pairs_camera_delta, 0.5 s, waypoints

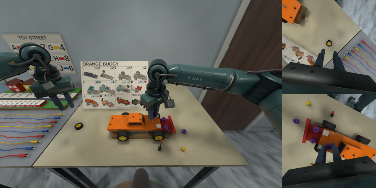R 54 95 424, 0 82 57, -81 33 -48, 19. L -320 51 404, 0 82 57, -90 25 -36, 27. Base. Head 0 35. Camera 433, 0 -82 -57

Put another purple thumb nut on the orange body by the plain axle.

R: position x=-1 y=+8 z=+4 rotation rx=-0.2 ry=-0.2 rz=-0.1 grip=-9 | L: position x=+0 y=+0 z=+0 rotation rx=+0.0 ry=+0.6 rz=+0.1 | base forward=+1 left=+0 turn_left=+0.0 | head pan=+0.2 tilt=+0.0
